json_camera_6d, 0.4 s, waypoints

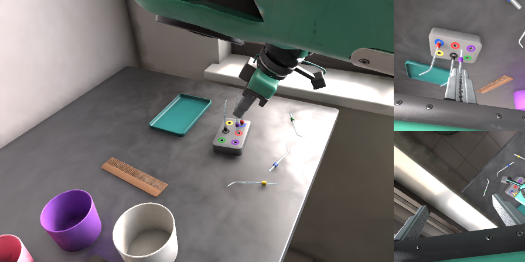R 371 -280 452, 10 78 62, -93 29 -22, 110. L 94 -45 652, -38 60 70, -34 61 -71, 3. Camera 479, -10 -78 -62
{"right": {"position": [0.371, -0.280, 0.452], "rotation": [0.346, 0.554, -0.757, -0.933, 0.289, -0.215], "gripper": 0.110}, "left": {"position": [0.094, -0.045, 0.652], "rotation": [0.859, 0.511, 0.033, -0.338, 0.614, -0.714], "gripper": 0.003}}

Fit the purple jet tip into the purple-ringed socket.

{"right": {"position": [0.371, -0.279, 0.452], "rotation": [0.346, 0.555, -0.756, -0.933, 0.288, -0.216], "gripper": 0.110}, "left": {"position": [0.088, -0.031, 0.642], "rotation": [0.860, 0.510, 0.032, -0.337, 0.613, -0.715], "gripper": 0.000}}
